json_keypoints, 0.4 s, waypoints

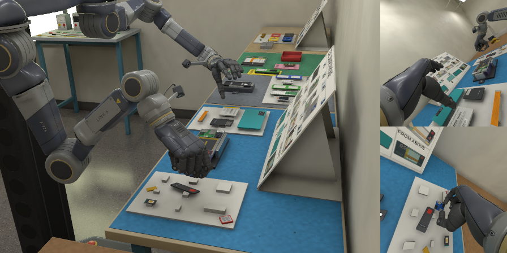R 502 -191 61, 2 -2 -100, 95 -31 2, 10, tips 18 29 106, 18 64 108, 7 45 65, -10 42 57, -21 40 53. L 476 303 117, 43 -64 -64, -36 53 -77, 96, tips 15 12 123, 21 -106 124, 4 -106 125, -13 -107 122, -28 -104 102. Base. Camera 749 -922 528, -29 87 -40, 95 30 -4
{"right": {"points": [499.7, -188.4, 181.1, 487.3, -186.6, 60.8, 516.3, -195.9, 61.5], "thumb": [17.8, 28.9, 106.5], "index": [17.7, 63.9, 108.4], "middle": [6.6, 44.8, 64.6], "ring": [-10.2, 42.4, 57.3], "little": [-21.3, 40.4, 52.6]}, "left": {"points": [424.7, 379.7, 194.2, 455.0, 334.0, 72.7, 496.9, 272.5, 161.7], "thumb": [15.0, 12.0, 123.1], "index": [21.1, -105.7, 124.2], "middle": [4.0, -106.2, 125.3], "ring": [-12.5, -106.9, 121.6], "little": [-28.1, -104.4, 102.2]}, "base": [0.0, 0.0, 0.000]}

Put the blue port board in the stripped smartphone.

{"right": {"points": [491.4, -138.0, 180.7, 487.1, -141.9, 60.4, 506.6, -137.7, 61.3], "thumb": [17.3, 31.0, 104.9], "index": [18.6, 58.3, 106.0], "middle": [6.6, 44.9, 64.6], "ring": [-10.5, 41.8, 57.6], "little": [-21.1, 40.4, 52.5]}, "left": {"points": [424.7, 379.5, 194.4, 455.3, 334.1, 72.8, 498.0, 273.1, 161.7]}, "base": [-0.4, 0.2, 0.000]}
